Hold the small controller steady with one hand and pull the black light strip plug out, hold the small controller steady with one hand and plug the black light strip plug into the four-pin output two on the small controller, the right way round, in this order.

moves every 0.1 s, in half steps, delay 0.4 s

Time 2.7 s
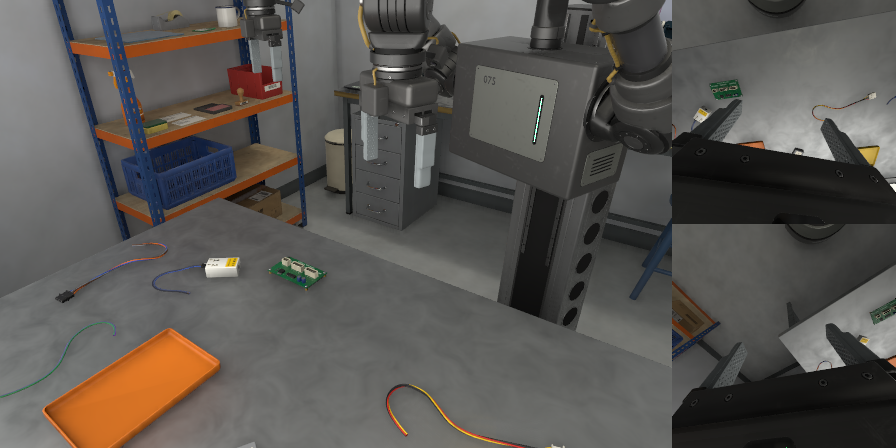C529 R460555534500600500550500414110e511492571 L520564409500600500550500414110e584497419

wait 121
B502500501
B511500506
B526500515
B542501524
R490506489 L492508490 B552501531
B557502533
B553502530
B546501526
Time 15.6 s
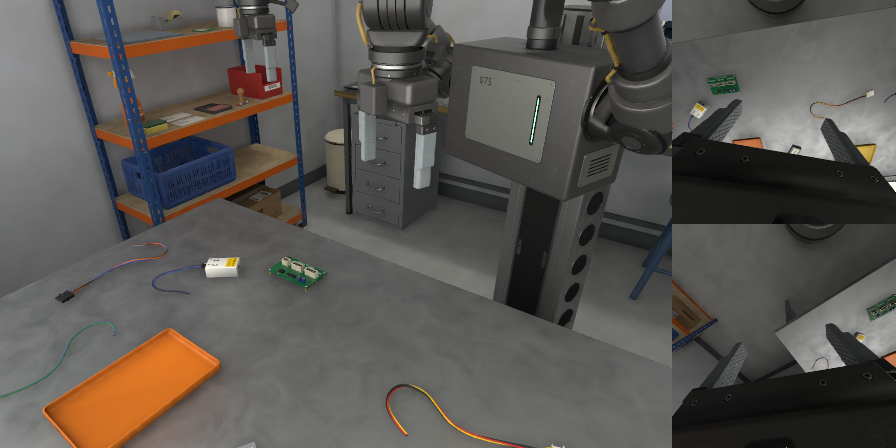C529 R455554527499600499552500415110e506492566 L518563405500600499553500415110e581497416

B532501516
R505496508 L503494508 B516500509
hold
hold
hold
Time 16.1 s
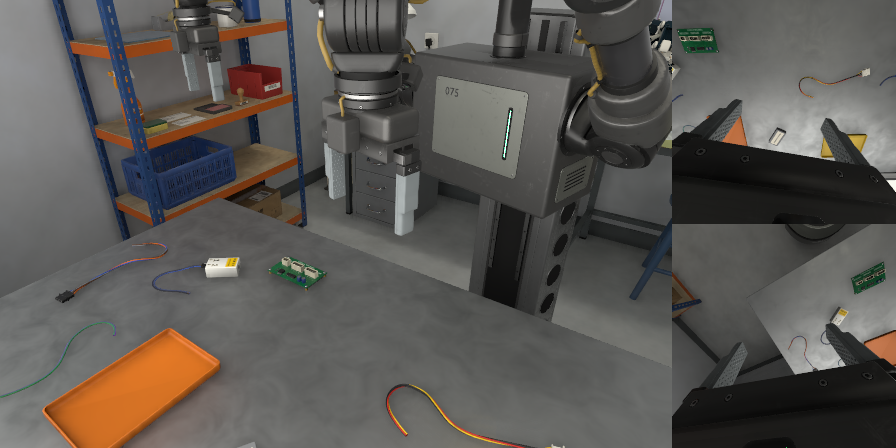C529 R431555492500600500561500421110e478492536 L508565377500600500561500421110e570497396

hold
hold
hold
hold
hold
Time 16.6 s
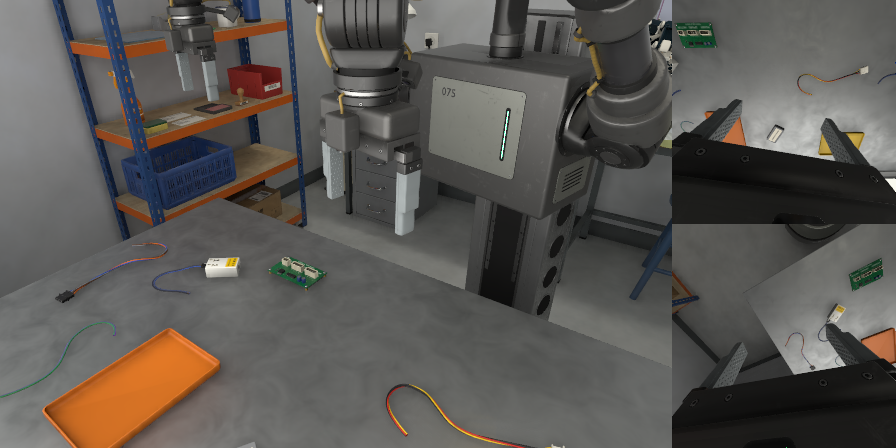C529 R432555492500600500562500421110e477492535 L508564377500600500562500421110e570497395

hold
L498502499
L500500500
R501502498500498500494 L499500504500500500496
R501506492500490500500 L491504512499502502500e505496504
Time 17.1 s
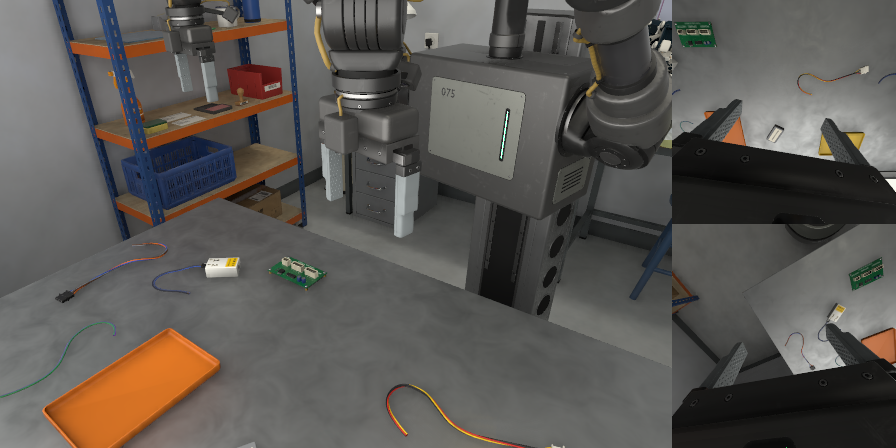C529 R431555492500600500562500421110e477492535 L508564377500600500562500421110e570497395

R500516483501476498490 L480512524500506506492e505496498
R500530468499458497500 L464522542500512511500e504504491
R499544454499442497494 L449532557500516515496e498514484
R500552446499432497500 L438538568500518517500e489520485
R498552445499430497494 L438538570499518519496e481520488
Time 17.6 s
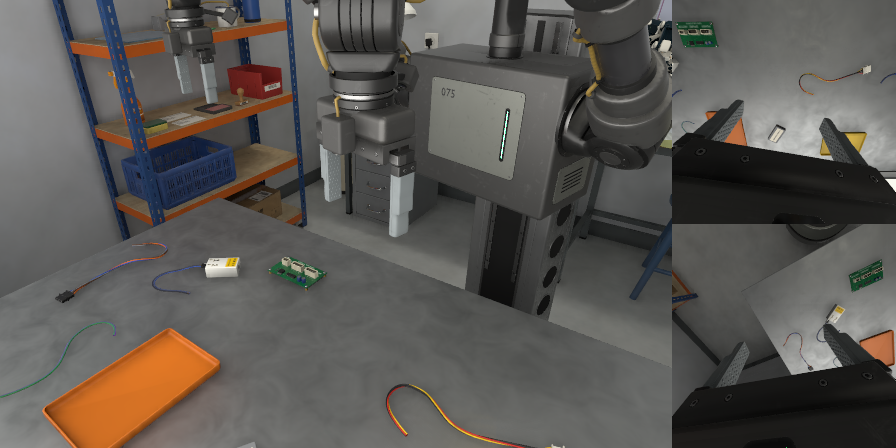C529 R431556491500600500565500424098e477492535 L507565378499600500561500421102e570497396

R500554446497430497500 L436540574497518518500e474532485
R500554446497430497494 L437540572497518518496e468538487
R499554448497430497500e478536459 L438540570497520518500e465536495
R497554447497430497494e476542458 L438542570497520518496e467528506
R499554448495430496500e473546459 L439544571497518518500
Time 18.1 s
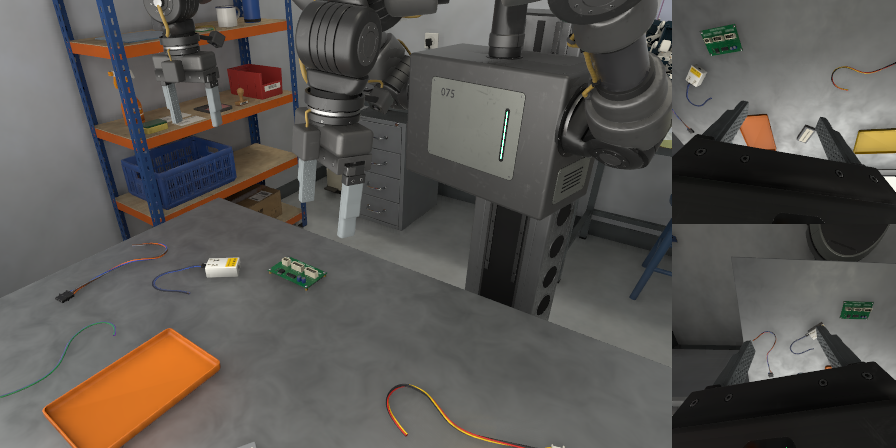C529 R431567479503600501594498466086e474495528 L494573393487599500549506413094e568500393

R499556450494428498494e478544457 L439544572494518519496
R500556451494428498500e480546458 L439544572494518519500
R500556451494430498494e486544455 L438544568494518519496
R500558451495430496500e488548454 L441546567493518519500
R500560452493430495494e491548453 L441548567493518519496
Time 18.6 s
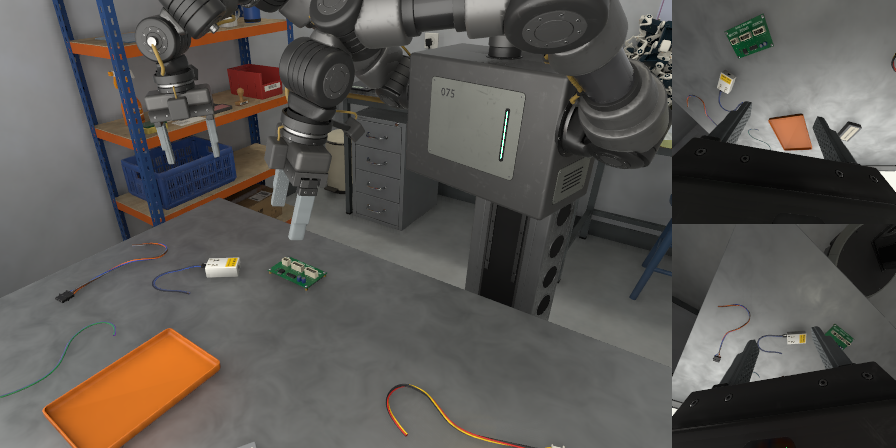C529 R431580466506600500597494525068e470504517 L478583410473596500534510406082e559507394

R499562454493430497500e490552455 L441550567493518519500
R500562457493430497494e491554458 L442554565493518519496
R501564460493430497500e493556458 L445556562491516518500
R499564465493430497500e494554465 L451560558491516518500
R500562472493436497500e494550472 L457560549491514516500e462556526
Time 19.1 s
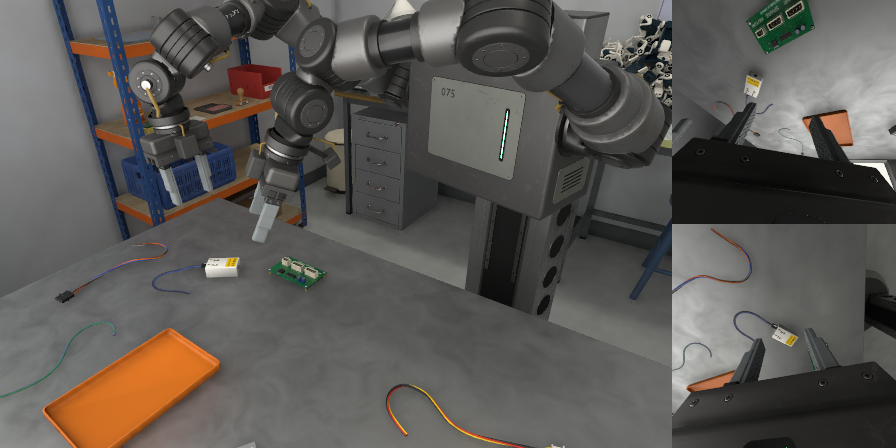C529 R431595454509600500565494576056e466515506 L464595427458591500518508402074e549515400

R499552482493448497500e493540480 L467554534492512514500e469560507
R500538489494464498500e493530491 L481542520494508510500e480552496
R500522496497478501500e494518498 L493528508495506507500e490536492
R503508499499490502500 L499512502
L502502501499500502500
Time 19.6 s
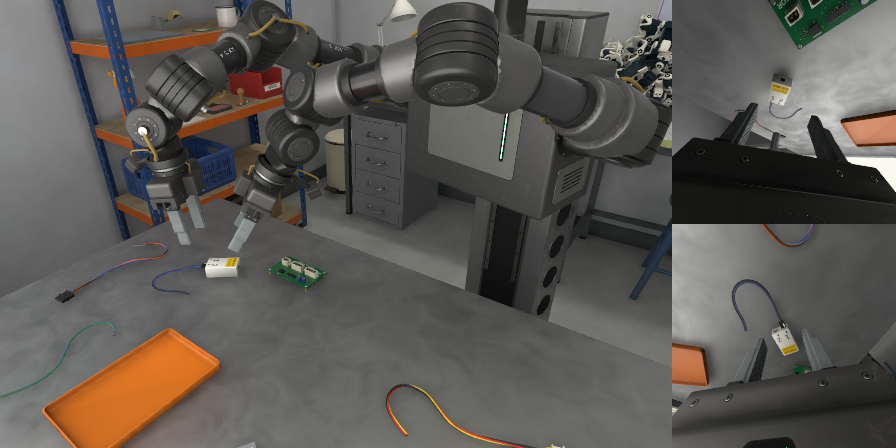C529 R431610446512599500514498599050e465529496 L451609441446584500504502400070e538526409

L502498501
R500500500
hold
hold
L500500500
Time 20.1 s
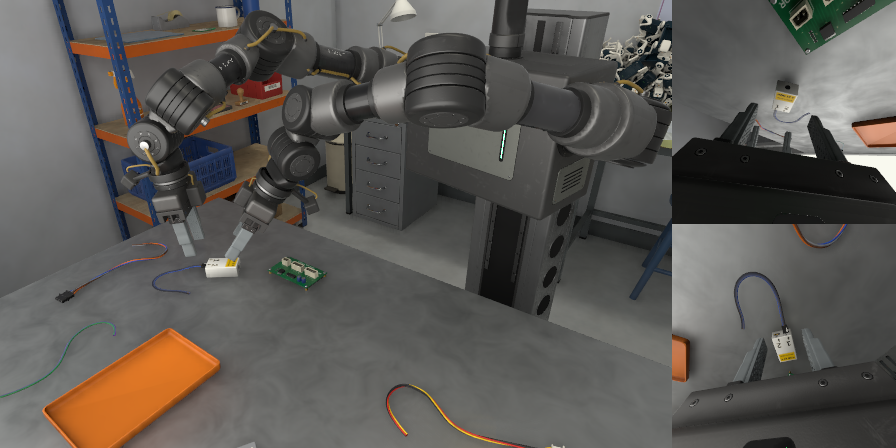C529 R431614445512599500499500600050e464533494 L450614443443582500501500400070e535534408

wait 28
R502506501500500500494 L500508500500500500495
R504516501 L499520502e494526493
R504528501 L495536502e490542492
R502534501 L489544500e488546497
R503538499e488532504 L487544501
R502536501 L488538502500500500490
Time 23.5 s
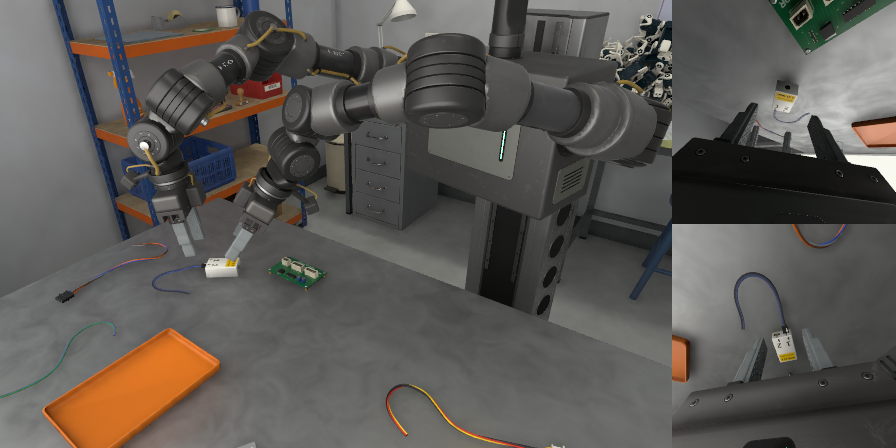C529 R431615445512599500500500600050e463533495 L450615443443582500501500400068e535536408

R504532501500498500500 L491526501
R504524500 L496518500500500500460
R504518500 L498506499500500500460
R503510499 L500502500500500500460
hold
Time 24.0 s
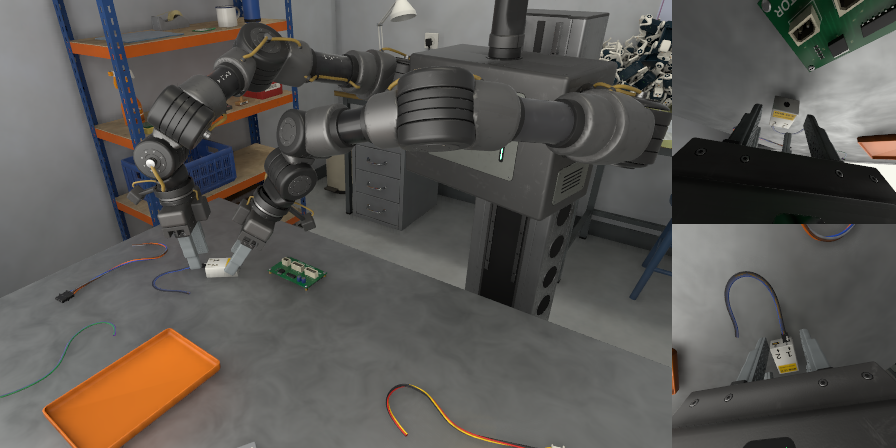C529 R432623445512599500500500600044e461539495 L447623443443582500501500400055e532543408

hold
R500500500
hold
hold
hold
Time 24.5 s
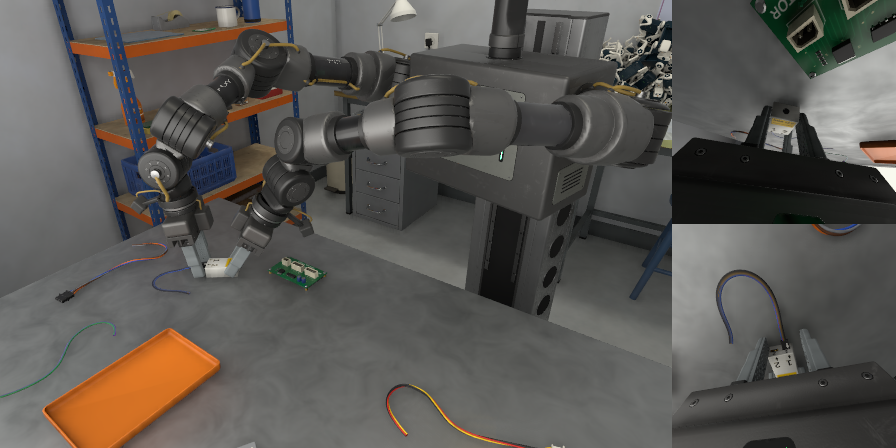C529 R432627445512599501499500600044e460541495 L447626443443582500501500400034e532545409

hold
R500500500500502500460
R497500501500502500460
R497500501500502500460
R500500500500500500472
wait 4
R494500500
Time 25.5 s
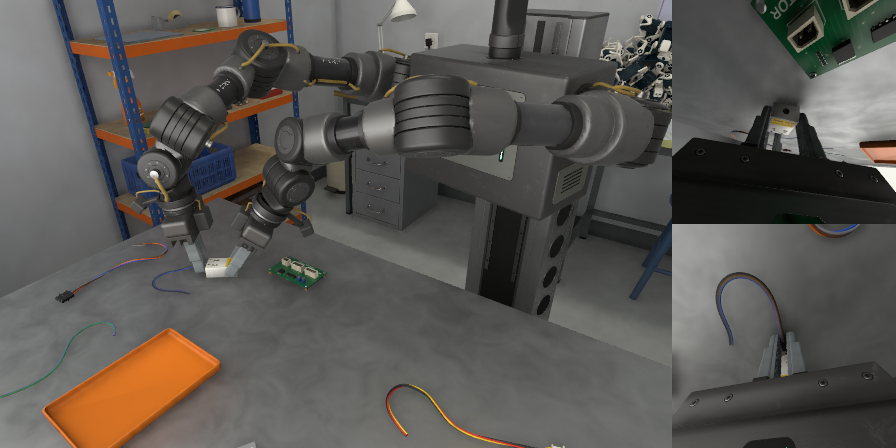C529 R432627445512599500500500600009e460541495 L447626443443582499501500400034e532545409

R487500499
R483500500
R481500499 L504500501500500500500
R484500496
R491500490
R497500481
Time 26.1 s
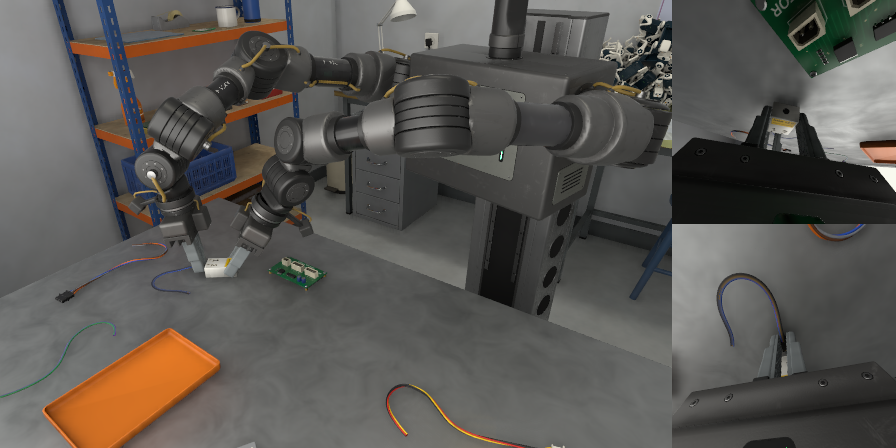C529 R431627445513599501499500600009e461542494 L446626443443582499501500400034e532546409

R503500477
R507500483
R510500491
hold
hold
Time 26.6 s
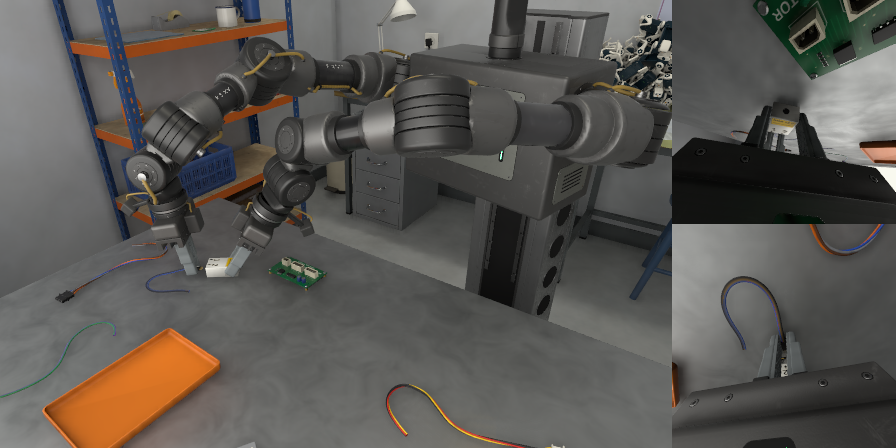C529 R428627443512599500500500600009e463544490 L447626444443582499501500400034e532545409

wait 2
R502498501
R506498502
R510498502
R514500501
R520500499
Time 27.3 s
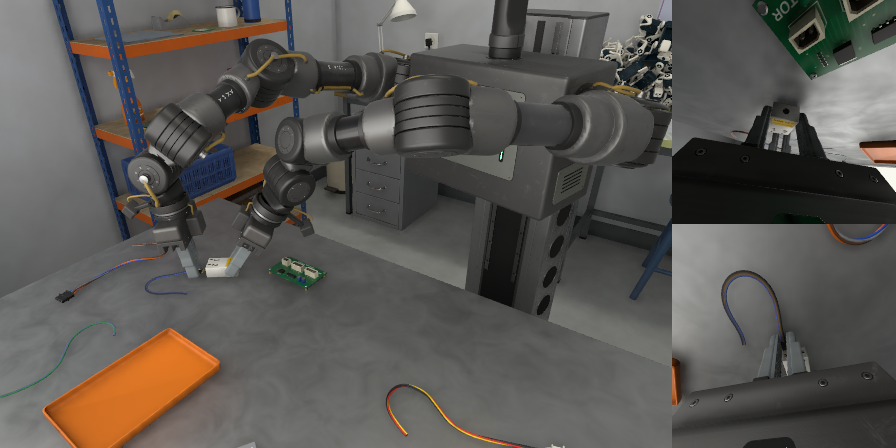C529 R430627441512599500500500600009e464544488 L447626443443582499501500400034e532545409

R522500500 L498500499
R522500498
R520500499
hold
hold
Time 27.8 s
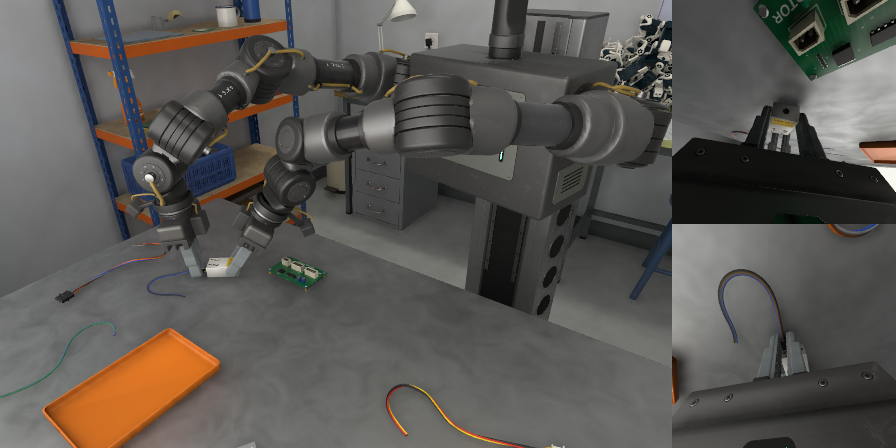C529 R431627441511599500500500600009e463543491 L447626444443582499501500400034e532545409

R501500498
R492500499
R490500498
hold
hold
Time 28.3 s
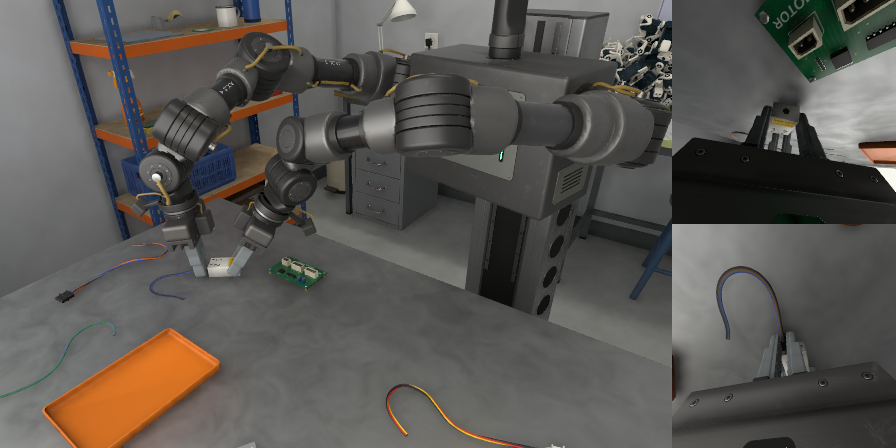C529 R433627442510599500500500600009e462542492 L448626444443582500501500400034e532545409

hold
R499500502500500500521 L502500501500500500522
hold
hold
R501500498
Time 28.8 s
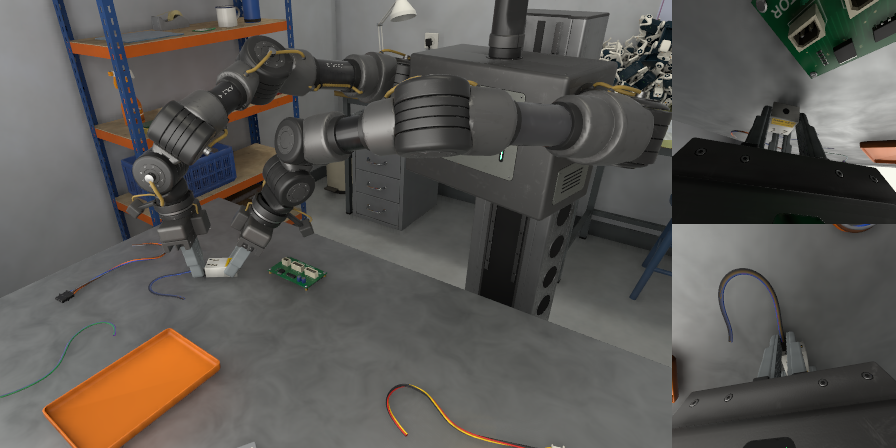C529 R432627441512599500500500600009e463543490 L446626443443582499501500400034e532545409

hold
hold
R500492500500500500508 L503492499500500500508
R500478500 L506480500
R497452501500500500512 L515456500500500500512
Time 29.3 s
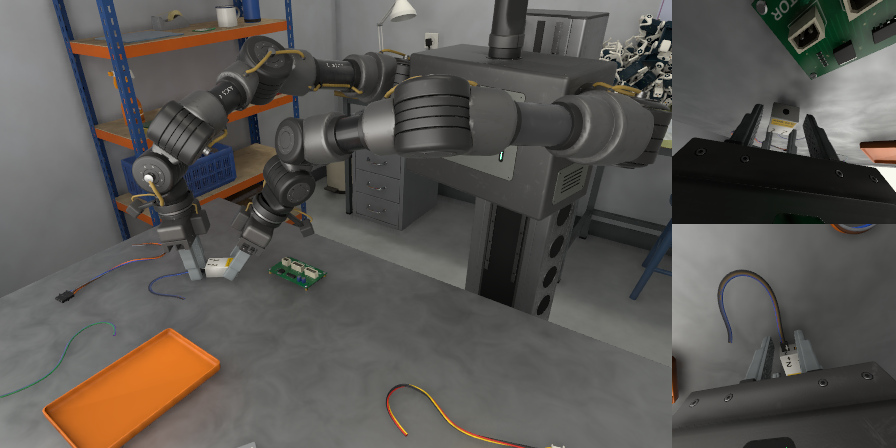C529 R432627441512599500500500600030e463543490 L447626443443582500501500400056e532545409

R496424500 L523428501
R496404500500500500530 L530406499500500500504e525432486
R496398499 L532400500e530424490
R496410500 L528414500e528432494
R497434501 L519438501
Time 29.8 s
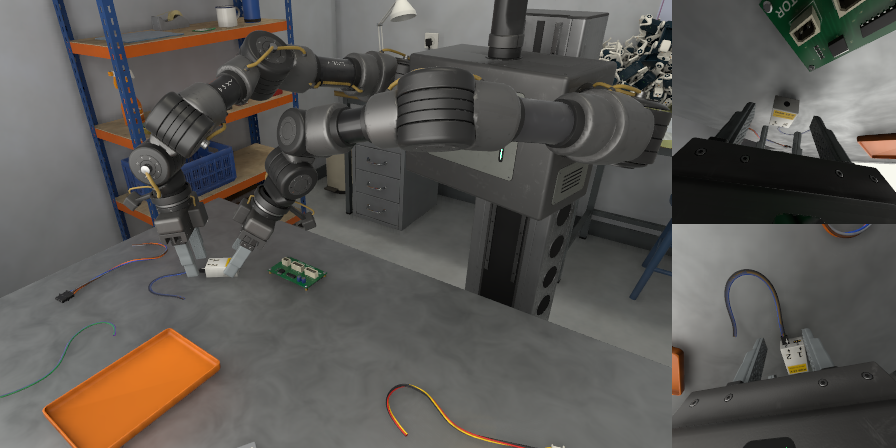C529 R431621441513599500500500600050e464541490 L448620443443582500501500400076e533543408

R502464501498500499500e509472506 L509466499
Re500482511 L503486499
hold
R500500500
hold
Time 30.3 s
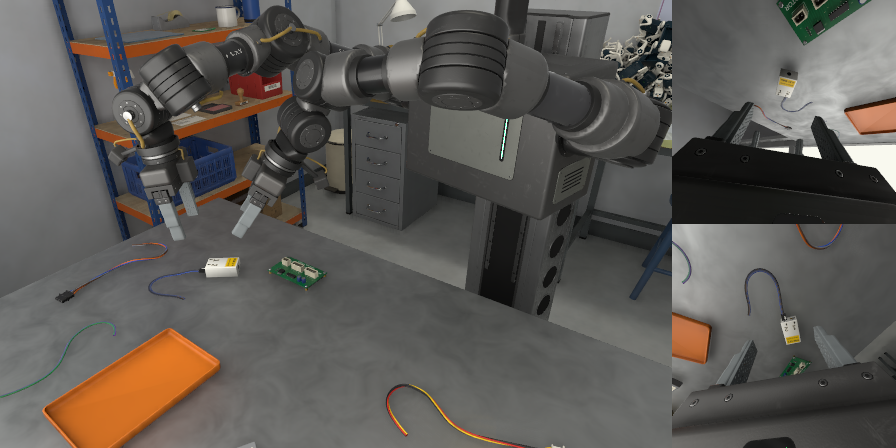C529 R430600441512599500500500600080e471530486 L455600444442582500501500400080e539527405

hold
hold
hold
hold
hold
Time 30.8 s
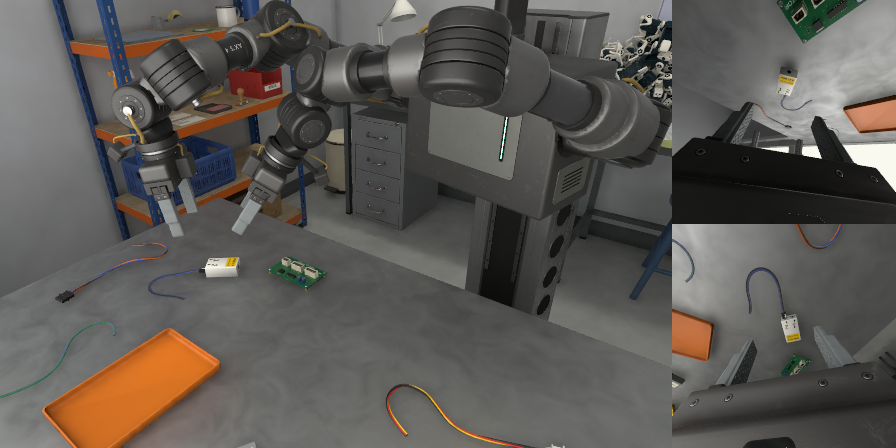C529 R430599441513599499500501600080e471528487 L455600443443582500501500400080e540526405

hold
hold
hold
hold
hold
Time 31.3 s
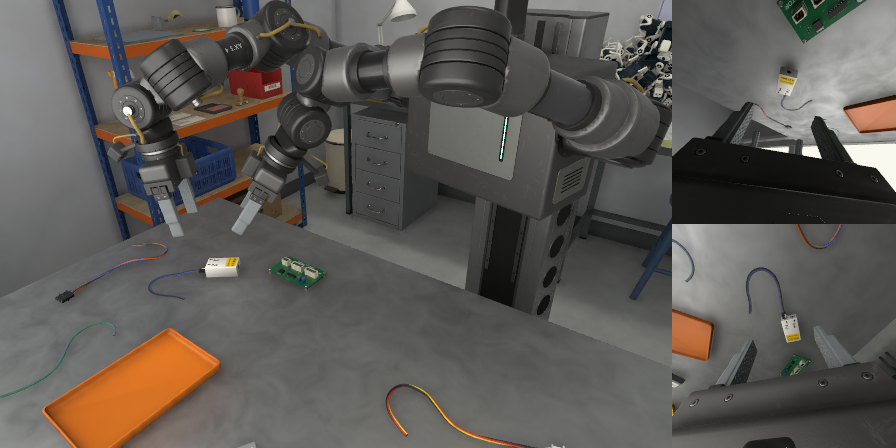C529 R430599441513599499500501600080e471528487 L455600443443582500501500400080e540526405

hold
hold
hold
hold
hold
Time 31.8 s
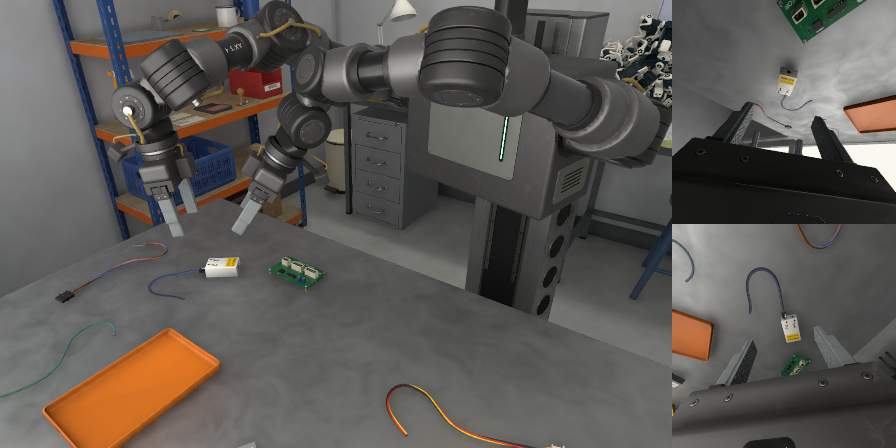C529 R430599441513599499500501600080e471528487 L455600443443582500501500400080e540526405

done
